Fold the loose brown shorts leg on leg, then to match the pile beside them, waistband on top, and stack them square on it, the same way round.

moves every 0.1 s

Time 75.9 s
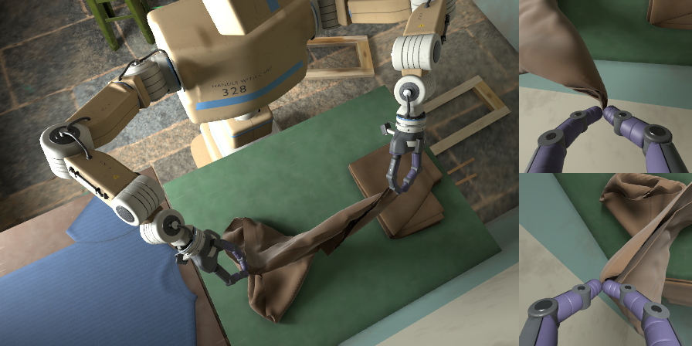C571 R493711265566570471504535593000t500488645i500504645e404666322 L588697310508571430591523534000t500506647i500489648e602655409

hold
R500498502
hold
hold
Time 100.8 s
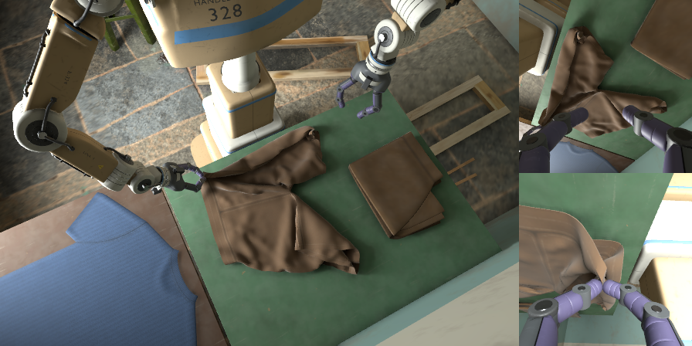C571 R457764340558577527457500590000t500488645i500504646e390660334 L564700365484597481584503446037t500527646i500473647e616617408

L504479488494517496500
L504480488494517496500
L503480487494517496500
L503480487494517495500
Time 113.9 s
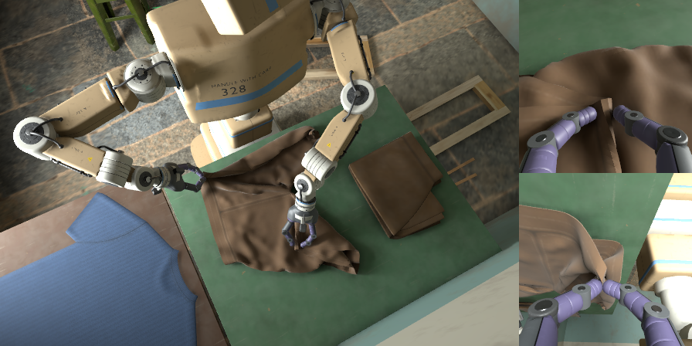C571 R457764340558577528457499590000t500488645i500504646e367699344 L534783289492577437401500513016t500516646i500483647e570704374

Lt500495500i500505500
Lt500495500i500505500
Lt500495500i500505500
Lt500495500i500506500
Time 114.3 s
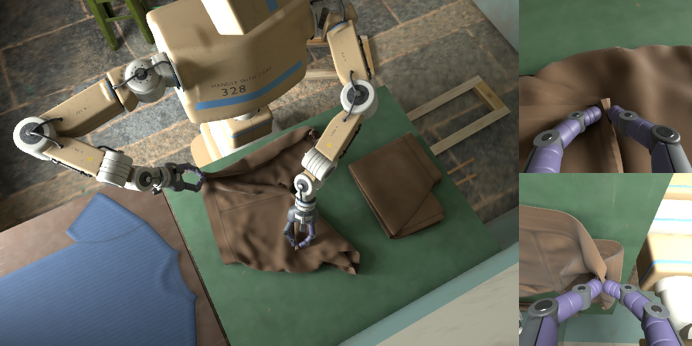C571 R457764340558577528457499590000t500488645i500504646e367699344 L534783289492577437401500513005t500510646i500488647e570704374

Lt500495500i500506500
Lt500495500i500507499
Lt500494500i500508499
Lt500495499i500508498
Lt500492496i500512495
Lt500481490i500527485
Lt500473484i500539475
Lt500471482i500541472
hold
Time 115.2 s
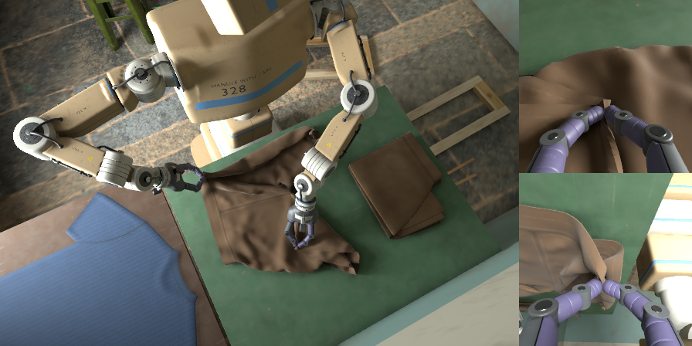C571 R457764340558577528457499590000t500488645i500504646e367699344 L534783289492577437401500513000t500507647i500491648e570704374

hold
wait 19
L501494502
L502490503
L504486503500499501500
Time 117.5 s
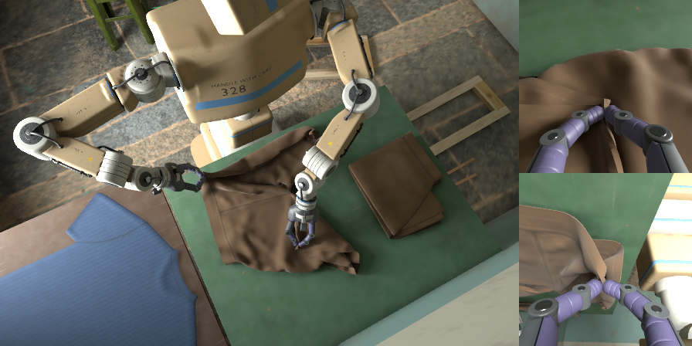C571 R457764340558577528457499590000t500488645i500504646e367699344 L535780290492577437401500513000t500506647i500491648e571702374

L504483504501498502500
L504482504
L504482504501498501500
L503485504501498501500
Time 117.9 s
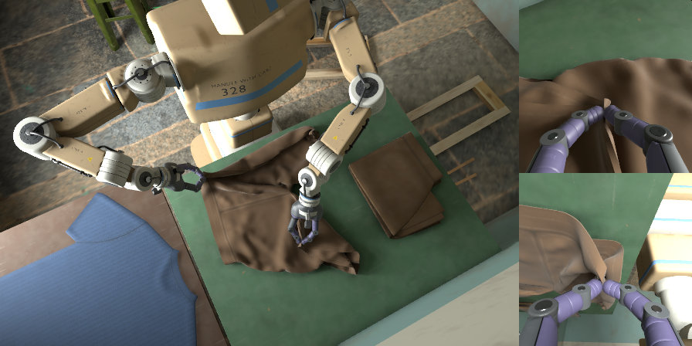C571 R457764340558577528457499590000t500488645i500504646e367699344 L536773291492578438400498510000t500506647i500491648e574698375

L502488503501499501500
L501493502
L501497502
hold
hold
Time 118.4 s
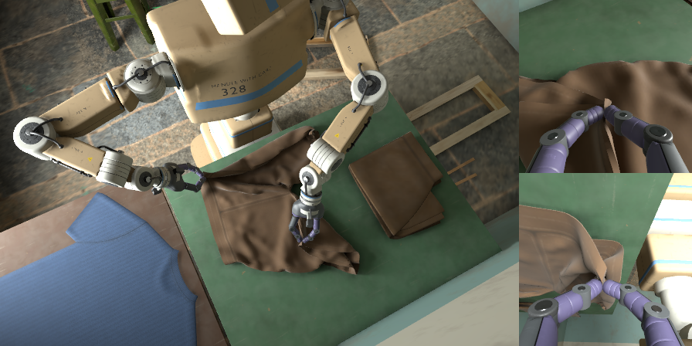C571 R457764340558577528457499590000t500488645i500504646e367699344 L537771291492578438400497509000t500506647i500491648e575696375

L502497503501499501500
L503495504501498502500
L505491506501496503500
L507488508502495504500
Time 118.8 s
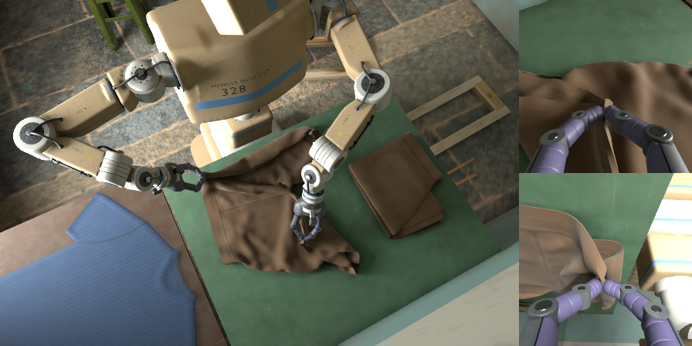C571 R457764340558577528457499590000t500488645i500504646e367699344 L538769293492579439400493505000t500506647i500491648e577695375

L509485511504493505500
L511483514505491507500
L513481516505489508500
L515480517505488509500
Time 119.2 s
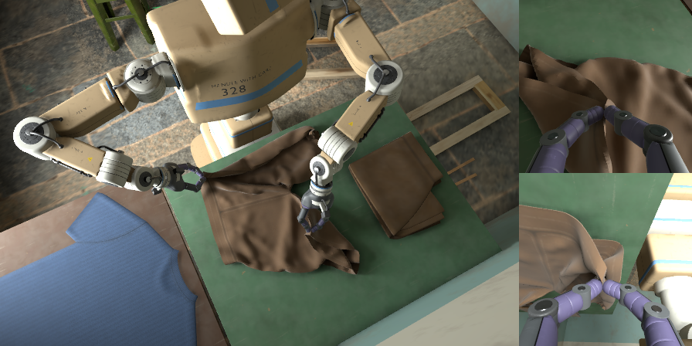C571 R457764340558577528457499590000t500488645i500504646e367699344 L542763298492582443402484492000t500506647i500491648e583690378

L516481518506487509500
L515485519506487509500
L514489518505487508500
L515493518505486508500
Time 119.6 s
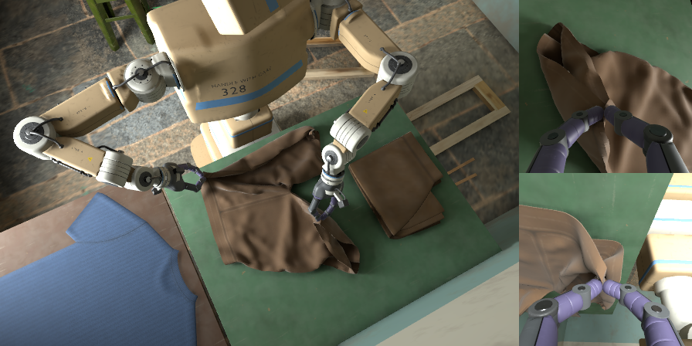C571 R457764340558577528457499590000t500488645i500504646e367699344 L550756306491585448409472469000t500506647i500491648e590687382

L515497518505486508500
L515499519505486509500
L516500519505485509500
L516501519505485508500
